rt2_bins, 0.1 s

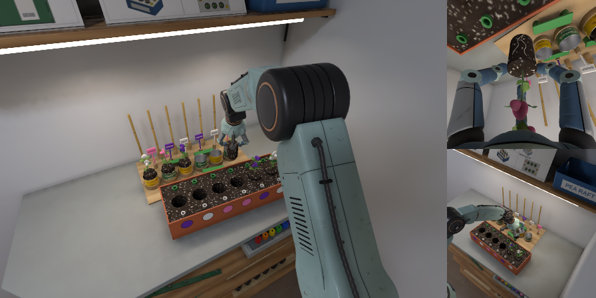R 638 -194 1054, 36 -21 -91, 83 51 22, 47, tips 0 -33 146, 29 18 146, -23 13 144. Base. Camera 45 170 1574, 68 -37 -63, -48 -88 0

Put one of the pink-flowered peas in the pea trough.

0 112 133 128 129 128 115 198 128 128 128 128 128 128 128 128 128 128 128 128
